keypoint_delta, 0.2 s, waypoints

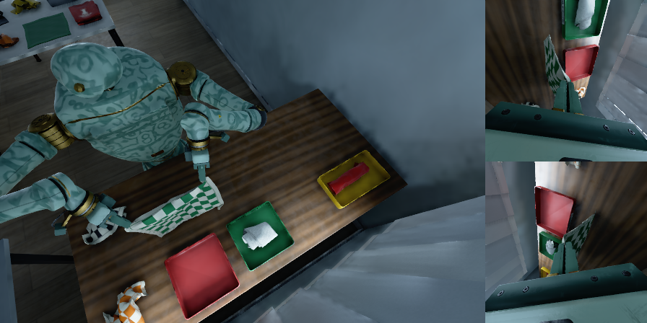R -365 693 109, 44 87 -23, -73 49 47, 2. L -138 687 262, -3 86 -51, 24 -49 -84, 2. Base. Camera 1005, 0 91 42, 100 0 0

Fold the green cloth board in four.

R490477496515490496507497495 L512481496497490486499497493 B500500500
